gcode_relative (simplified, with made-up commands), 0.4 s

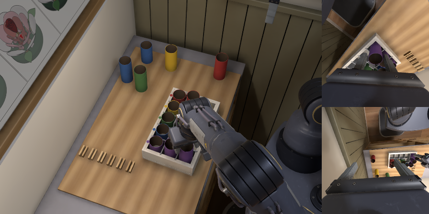R 259 -334 401, 0 0 -100, 1 100 0, 110. L 387 9 116, 10 -12 -99, 78 63 1, 50. Base. Camera 235 605 1183, 21 -54 -82, -94 -34 -1

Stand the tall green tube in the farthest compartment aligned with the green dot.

T1 G91 G1 X-0.5 Y0.2 Z0.2
T2 G91 G1 X10.1 Y-10.0 Z26.2 A-0.4 B-0.6 C0.3 S52.8
